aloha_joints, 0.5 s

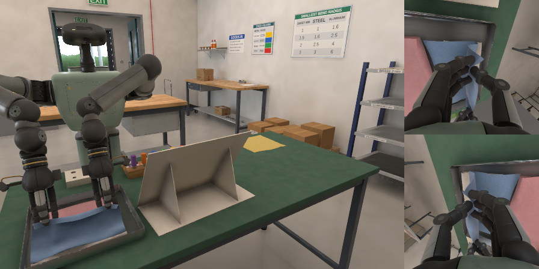R joints 112 27 -123 92 -52 -3 -33, 681 -148 102, 42 7 -91, -90 -13 -42, 0, tips 0 -7 144, 23 3 145, 0 11 147, -23 4 145. L joints 113 2 -125 84 -59 1 0, 657 16 98, 42 6 -91, 90 12 42, 0, tips 0 6 143, 23 -3 145, 0 -11 147, -23 -4 144. Torso joints 685. Base. Camera 1400 30 537, -88 37 -30, 38 92 0
[1.973, 0.037, -2.175, 1.470, -1.025, 0.019, -0.002, 0.00, 0.000, 0.006, 0.143, 0.023, -0.003, 0.145, 0.000, -0.011, 0.147, -0.023, -0.004, 0.144, 1.947, 0.476, -2.141, 1.610, -0.914, -0.046, -0.575, 0.00, 0.000, -0.007, 0.144, 0.023, 0.003, 0.145, 0.000, 0.011, 0.147, -0.023, 0.004, 0.145, 0.685, 0.000, 0.000, 0.000]

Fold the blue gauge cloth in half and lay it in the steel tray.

[1.937, 0.038, -2.181, 1.547, -1.019, -0.070, 0.065, 0.00, 0.000, 0.000, 0.141, 0.023, -0.003, 0.145, 0.000, -0.004, 0.145, -0.023, -0.004, 0.144, 1.905, 0.520, -2.147, 1.697, -0.889, -0.141, -0.555, 0.00, 0.000, 0.000, 0.141, 0.023, 0.003, 0.145, 0.000, 0.003, 0.145, -0.023, 0.004, 0.145, 0.685, 0.000, 0.000, 0.000]
